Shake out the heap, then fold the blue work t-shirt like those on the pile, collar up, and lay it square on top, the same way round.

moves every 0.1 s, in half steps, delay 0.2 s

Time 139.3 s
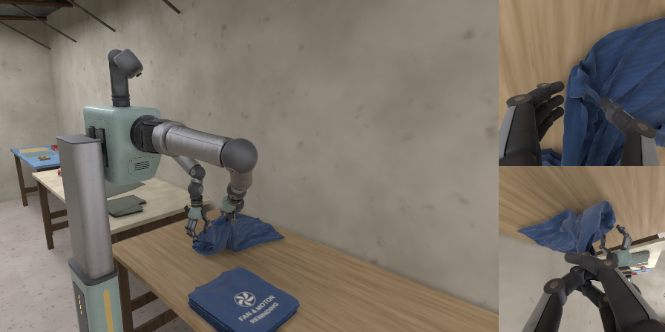C513 R484632575487570570402500482000t500512637i523486638m500521652r477486639e493541460 L440678618502600499570500572056t500538645i523465646m500464647r477465647e393566661

L499506497
L497500501500500500500
hold
L498502499t500498500i500501500m500502500r500502500
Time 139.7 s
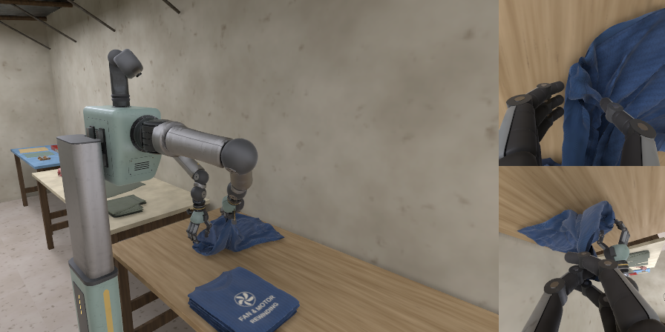C513 R483631575487570570402500482000t500511638i523486638m500521652r477486639e493541460 L441680617500600500571500571056t500538645i523465646m500464647r477465647e396567659

L500506500t500495500i500505500m500505500r500505500
L501510503m500505500r500505500
L501512503t500495500i500505500m500505500r500505500
L501512503t500495500i500505500m500505500r500505500
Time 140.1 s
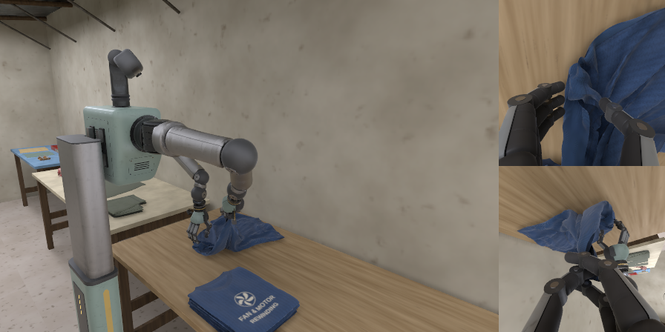C513 R483631575487570570402500482000t500512638i523486638m500521652r477486639e493541460 L442681617500600500571500571049t500534645i523468646m500468647r477468647e396568658

L501512503t500495500i500505500m500505500r500505500
L502512501499498502500i500501500m500502500r500502500
L502512501t500487497i500506499m500507499r500507499
L502512501500500500500t500499500i500500501m500501500r500501500
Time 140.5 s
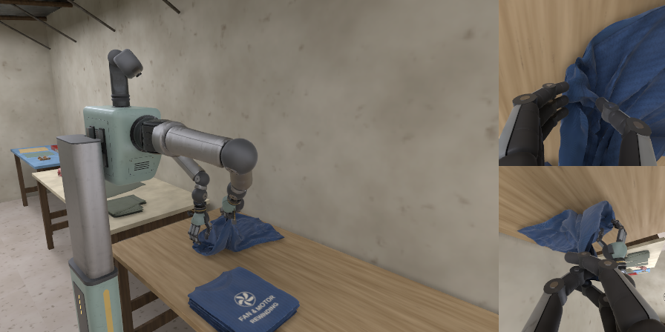C513 R483631575487570570402500482000t500511638i523486638m500521652r477486639e493541460 L442683617500600500570500571039t500530645i523473646m500473647r477473647e397569657

L500512500t500501500i500501500
L500512500
L500512500
L500512500
